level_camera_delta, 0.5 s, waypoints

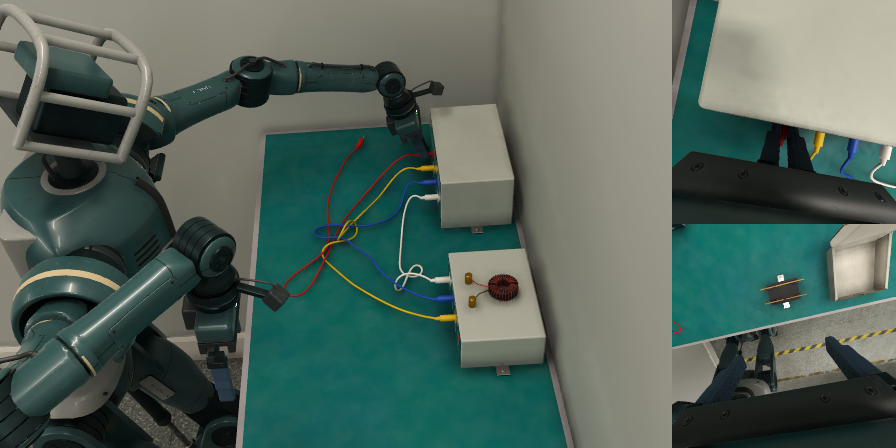R -222 987 857, 0 100 0, 1 0 -100, 110. L 99 1294 1704, 34 94 1, 0 1 -100, 11. Base. Camera 1344, -5 66 75, 100 8 0

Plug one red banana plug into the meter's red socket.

R500500500 L499500500498499499515 B500500500
